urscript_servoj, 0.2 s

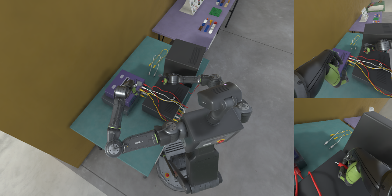R joints 72 6 -90 73 34 -74 106, 590 56 131, 11 26 -96, 91 -40 0, 1, tips 18 35 106, 18 56 108, 6 45 63, -10 43 56, -22 42 51. L joints 77 95 -49 119 107 -70 36, 381 337 418, -1 -42 -91, -100 1 0, 11, tips 18 -29 106, 17 -65 108, 6 -43 74, -10 -40 66, -21 -39 60. Torso joints 454. Base. Camera -252 436 1391, 49 -13 -86, -26 -96 0
servoj([1.2597, 0.0987, -1.5672, 1.2825, 0.5926, -1.2846, 1.8551]) # right
rq_move(252) # right
set_thumb([0.018, 0.035, 0.106]) # right
set_index([0.018, 0.056, 0.108]) # right
set_middle([0.006, 0.045, 0.063]) # right
set_ring([-0.010, 0.043, 0.056]) # right
set_little([-0.022, 0.042, 0.051]) # right
servoj([1.3449, 1.6563, -0.8528, 2.0747, 1.8661, -1.2303, 0.6234]) # left
rq_move(227) # left
set_thumb([0.018, -0.029, 0.106]) # left
set_index([0.017, -0.065, 0.108]) # left
set_middle([0.006, -0.043, 0.074]) # left
set_ring([-0.010, -0.040, 0.066]) # left
set_little([-0.021, -0.039, 0.060]) # left
set_torso([0.454])
set_base([0.000, 0.000, 0.0000])

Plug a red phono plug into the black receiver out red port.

servoj([1.2950, 0.1191, -1.5285, 1.3368, 0.6292, -1.3539, 1.8451]) # right
rq_move(255) # right
set_thumb([0.018, 0.043, 0.102]) # right
set_index([0.020, 0.047, 0.103]) # right
set_ring([-0.010, 0.044, 0.055]) # right
set_little([-0.021, 0.041, 0.051]) # right
servoj([1.3451, 1.6569, -0.8523, 2.0756, 1.8664, -1.2304, 0.6241]) # left
set_index([0.018, -0.065, 0.107]) # left
set_middle([0.006, -0.044, 0.074]) # left
set_ring([-0.010, -0.040, 0.065]) # left
set_base([0.000, 0.000, -0.0001])
